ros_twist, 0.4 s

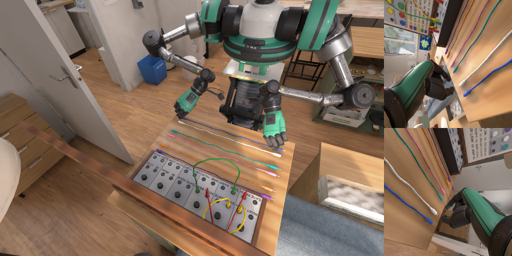R 376 -225 63, 0 -54 -84, 100 0 0, 8, tips 15 31 124, 15 63 125, 6 44 74, -10 40 66, -21 39 60. L 380 209 63, 1 54 -84, -100 2 0, 7, tips 15 -31 124, 16 -62 126, 6 -43 75, -10 -40 66, -21 -39 60. Base. Camera 877 145 635, -57 -37 -73, -46 88 -8

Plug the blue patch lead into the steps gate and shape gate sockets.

right_twist: {linear: {x: -0.049, y: 0.002, z: -0.038}, angular: {x: -0.44, y: -0.12, z: -0.01}}
right_gripper: {position: 0.008}
right_thumb: {thumb_x: 0.000, thumb_y: 0.000, thumb_z: 0.000}
right_index: {index_x: 0.000, index_y: 0.000, index_z: 0.000}
right_middle: {middle_x: 0.000, middle_y: 0.000, middle_z: 0.000}
right_ring: {ring_x: 0.000, ring_y: 0.000, ring_z: 0.000}
right_little: {little_x: 0.000, little_y: 0.000, little_z: 0.000}
left_twist: {linear: {x: -0.049, y: 0.007, z: -0.038}, angular: {x: 0.44, y: -0.12, z: 0.02}}
left_gripper: {position: 0.007}
left_thumb: {thumb_x: 0.000, thumb_y: 0.000, thumb_z: 0.000}
left_index: {index_x: 0.000, index_y: 0.000, index_z: 0.000}
left_middle: {middle_x: 0.000, middle_y: 0.000, middle_z: 0.000}
left_ring: {ring_x: 0.000, ring_y: 0.000, ring_z: 0.000}
left_little: {little_x: 0.000, little_y: 0.000, little_z: 0.000}
cmd_vel: {linear: {x: 0.000, y: 0.000}, angular: {z: 0.000}}
